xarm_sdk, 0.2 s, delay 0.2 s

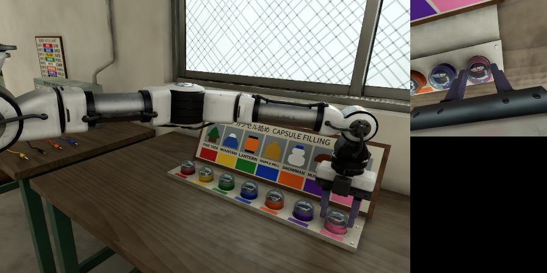R 740 -451 44, 0 -1 -100, 3 -100 1, 48. Base. Camera 137 -526 416, 75 58 -33, 62 -79 2
arm.set_servo_cartesian([740.1, -451.4, 44.1, 179.6, -0.1, 1.5])
arm.set_gripper_position(369)
base.move(0.0, 0.0, 0.0)

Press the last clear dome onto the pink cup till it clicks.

arm.set_servo_cartesian([740.0, -451.4, 36.5, 179.6, -0.1, 1.5])
arm.set_gripper_position(292)
base.move(0.1, 0.0, 0.0)
